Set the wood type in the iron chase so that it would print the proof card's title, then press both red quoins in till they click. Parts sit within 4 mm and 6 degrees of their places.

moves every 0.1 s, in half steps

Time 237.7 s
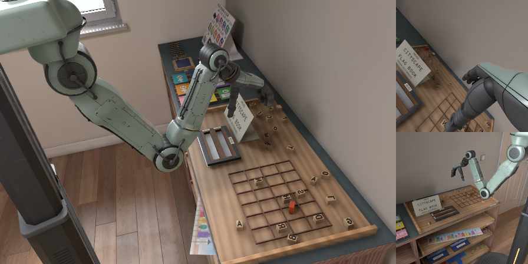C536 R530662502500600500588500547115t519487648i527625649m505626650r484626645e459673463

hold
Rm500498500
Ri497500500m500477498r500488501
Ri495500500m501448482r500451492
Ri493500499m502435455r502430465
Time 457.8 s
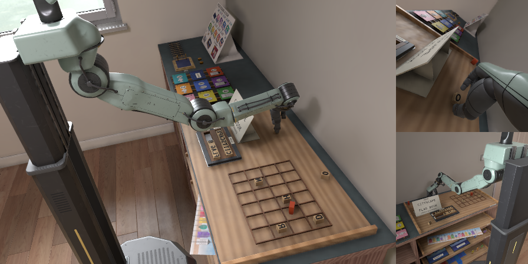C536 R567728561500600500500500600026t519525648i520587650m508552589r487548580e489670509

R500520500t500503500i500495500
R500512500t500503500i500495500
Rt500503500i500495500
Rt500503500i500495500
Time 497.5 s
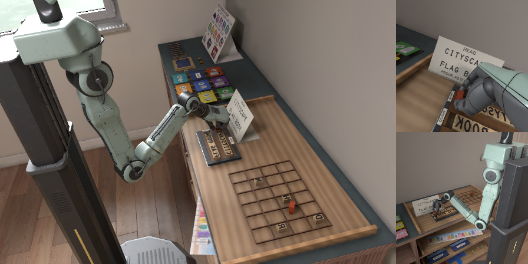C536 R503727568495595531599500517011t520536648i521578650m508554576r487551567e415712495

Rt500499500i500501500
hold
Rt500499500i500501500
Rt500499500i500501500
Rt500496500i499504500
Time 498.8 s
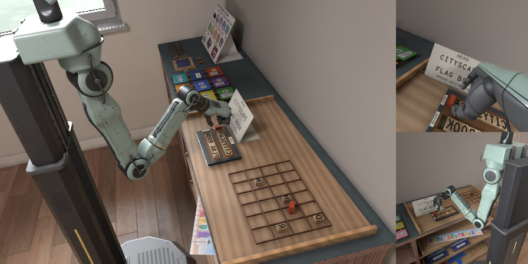C536 R505717563495596529599500517031t519521649i520591650m508552589r487549580e419711497

R537474421490498498500
R541480412490494498500
R544486408488492498500
R543490410488492498500
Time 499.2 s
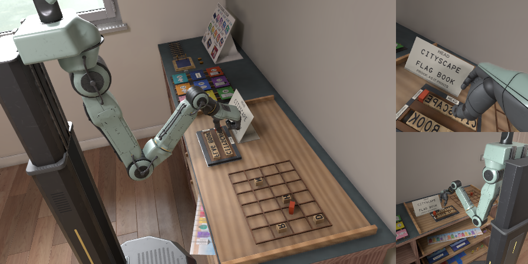C536 R515713543496598521598500522031t519521649i520591650m508552590r487549580e424711496

R543492410488490498500
R543492410488488498500
R542496408488486498500
R541496410488484496500
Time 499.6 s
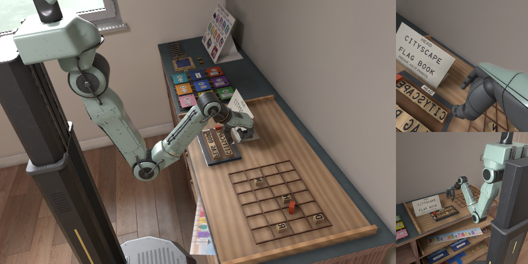C536 R524712522495599513595500531031t519521649i520591650m508552590r487549580e432709493

R541498410488484496500
R543498410488482496500
R543500410489478494500
R542502408491476494500
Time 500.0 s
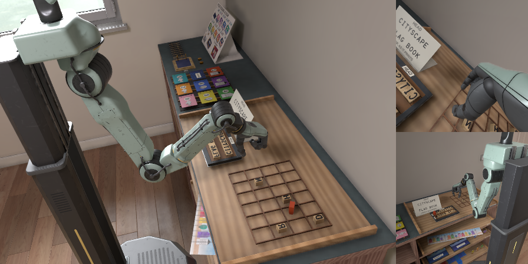C536 R534712501498600504589500546031t519521649i520591650m508552590r487549580e441707487

R541502410491476494500
R541502410489474494500
R542504408489472494500
R542506408491470492500
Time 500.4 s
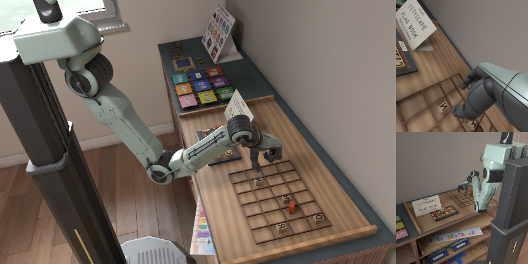C536 R543713481502600497577500564031t519521649i520591650m508552590r487549580e451702479

R542506408491468492500
R539508409491466492500
R539510409491464490500
R539516409493462491500
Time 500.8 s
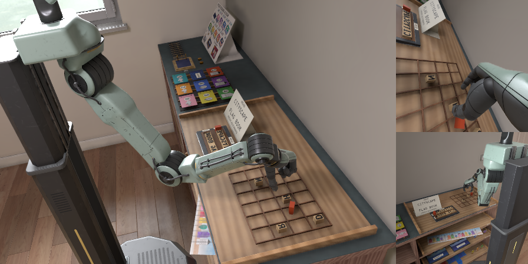C536 R553715460509599494557500582031t519521649i520591650m508552590r487549580e461695468

R537518413493462491500
R528522430495470491500
R518524452497478493500
R508516477
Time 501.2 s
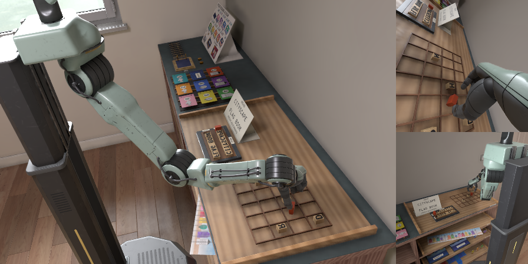C536 R558720446516599494538499592031t519521649i520591650m508552590r487549580e469686458

R503504494
R502500502498500500500
hold
R500502500t500502500i499499500
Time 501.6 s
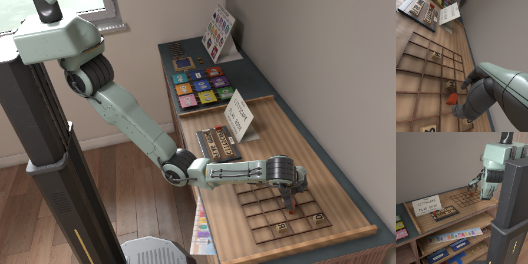C536 R559720446516599494538500593031t519521649i520591650m508552590r487549580e469685458

R500514500500498500500t500505500i499496500
R502524502500496500500i500496500
R502528502t500504500i500496500
R500526502t500504500i500496500
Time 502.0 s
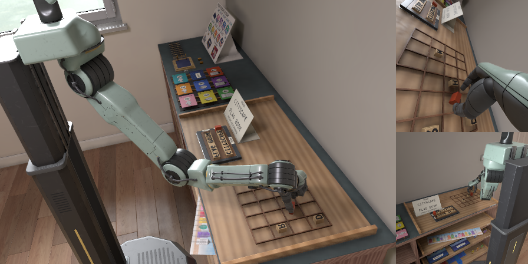C536 R559726446516599494536500593024t519526649i520587650m508552589r487549580e469686458

R500520500i500496500
R500512500t500504500i500496500
Rt500504500i501496500
Rt500504500i501496500
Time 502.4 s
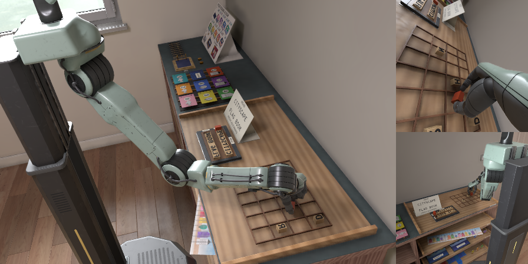C536 R559728446516599494536500593017t520531649i520583650m508552589r487549580e469686458

Rt500504500i500496500
Rt500504500i500496500
Rt500504500i500496500
Rt500504500i501496500
Rt500501500i500499500
Rt500505499i500495499m500500498r500500499
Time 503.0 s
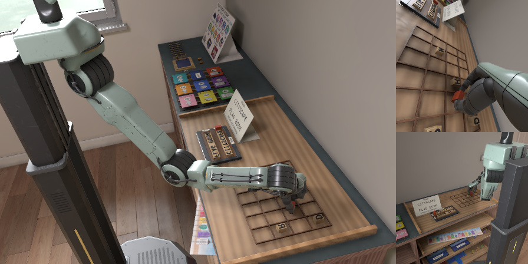C536 R559728446516599494536500593012t520535649i521579650m508552589r487549580e469686458

Rt501509497i501491497m500500496r500500496
Rt501511497i502489497
Rt501512497i502488497m500500496r500500496
Rm500500496r500500497
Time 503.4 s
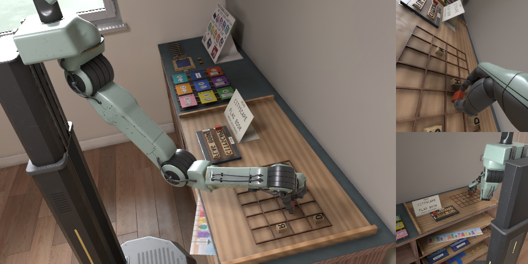C536 R559728446516599494536500593010t520536648i521577650m508553585r487549575e469686458

Rm500500496r500500497
Rt501511497i501489497m500500496r500500497
Rm500500496r500501497
hold
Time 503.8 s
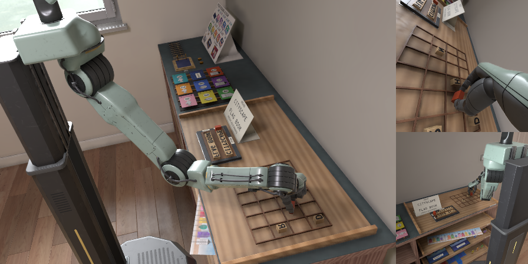C536 R559728446516599494536500593010t520536648i521578650m508553580r487549571e469686458

Rm500500497r500501497
R498498502
R495486507500502500500m500501497r500501497
R491474517500504500500
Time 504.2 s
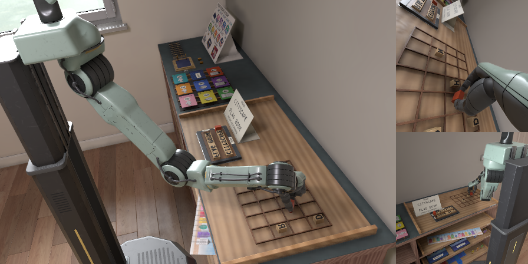C536 R558726447516599494537500593010t520536648i521578650m508553576r487550568e468687459

R479466539500508500500
R466464559500514500500
R457468574500518500500
R451474587500520500500
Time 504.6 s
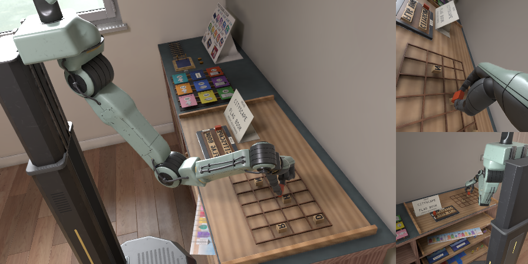C536 R550718461516598491548500588010t520536648i521578650m508554576r487551568e461694466

R448480593500522500500
R448486593502522500500
R448488595502522502500
R448490595502522502500
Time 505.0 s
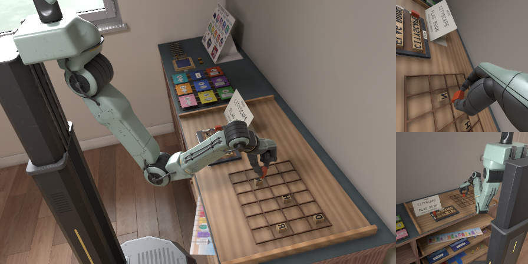C536 R539715482514598489562500578010t520536648i521578650m508554576r487551568e448703478

R448492595500522500500
R446494594500522500500
R446496594502520500500
R448498595502522500500
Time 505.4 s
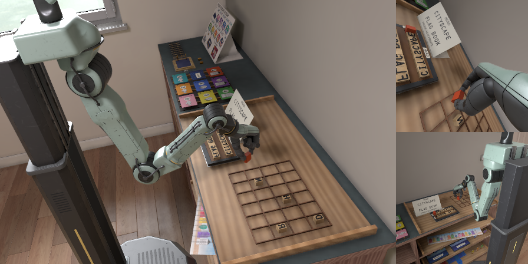C536 R527714503512598487575500567010t520536648i521578650m508554576r487551568e434709488

R448498593502522500500
R448498591502520500500
R451500589500520500500
R451502585500520500500
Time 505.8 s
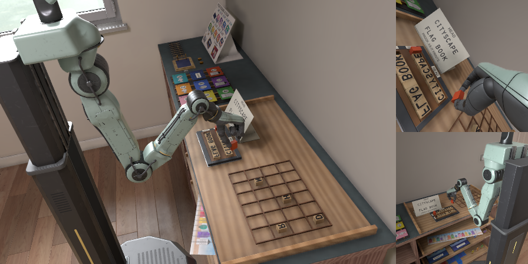C536 R515713523510598484585500553010t520536648i521578650m508554576r487551568e424711493

R454504584502518500500
R454504582502518500500
R454504582502520502500
R454506582502520502500
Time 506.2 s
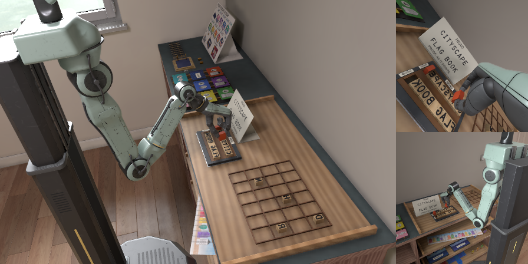C536 R505714541507598484592500539010t520536648i521578650m508554576r487551568e420711496

R454506582502518500500
R453508586500518500500
R451514589500520502500
R454518582502520502500
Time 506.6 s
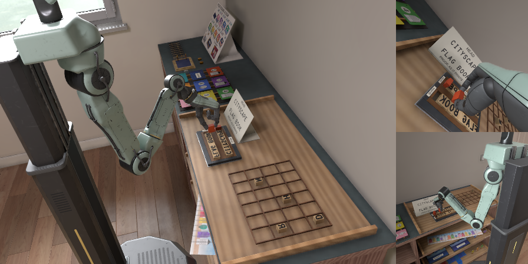C536 R494717560505598483597500525010t520536648i521578650m508554576r487551568e420710503

R466522561502514500500
R480518537500508500500
R491508515
hold
